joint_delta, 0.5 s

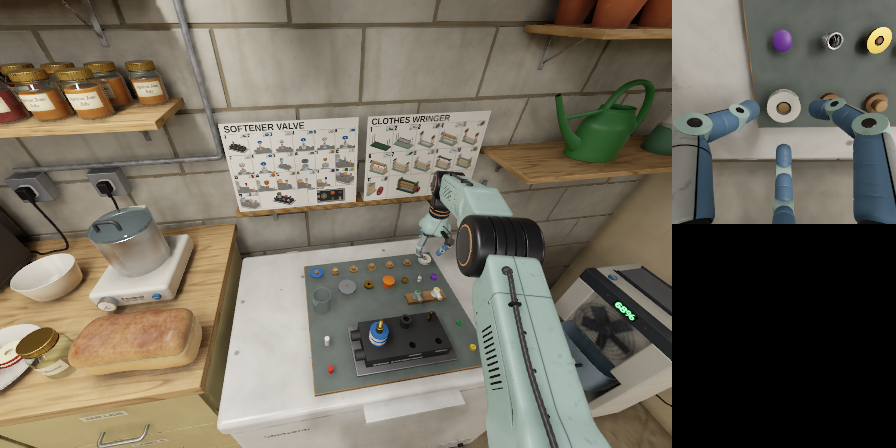R joints 17 59 44 2 71 -78, 644 -205 74, 0 1 -100, 50 87 0, 56, tips 0 -36 147, 31 18 147, -31 18 147. Torso joints 291. Base. Camera 56 197 704, 77 -12 -63, -15 -99 0

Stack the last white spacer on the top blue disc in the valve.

R499510509500477500499t500500500i500500500m500500500 B500500500
